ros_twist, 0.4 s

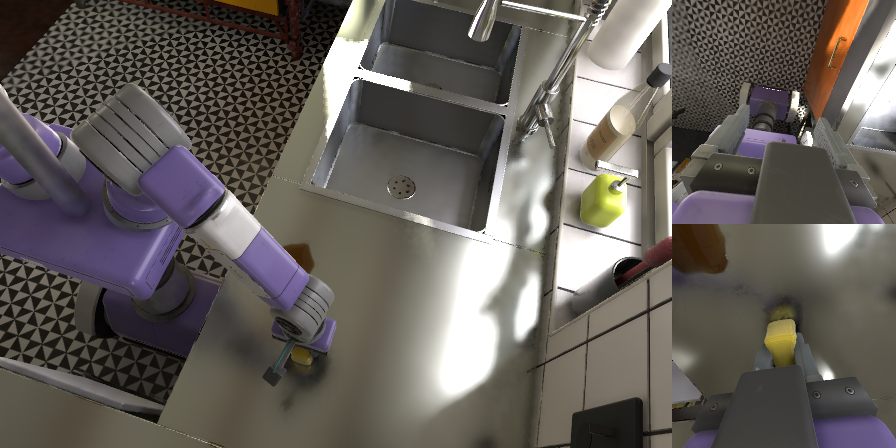R -151 -530 930, 0 0 -100, 0 -100 0, 29. L 422 -78 1150, 0 0 -100, 0 -100 0, 94. Camera -347 -614 1780, 46 11 -88, 30 -95 4

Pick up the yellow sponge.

right_twist: {linear: {x: 0.019, y: 0.002, z: 0.021}, angular: {x: 0.00, y: 0.00, z: 0.00}}
right_gripper: {position: 0.026}
left_twist: {linear: {x: 0.000, y: 0.000, z: 0.000}, angular: {x: 0.00, y: 0.00, z: 0.00}}
left_gripper: {position: 0.094}
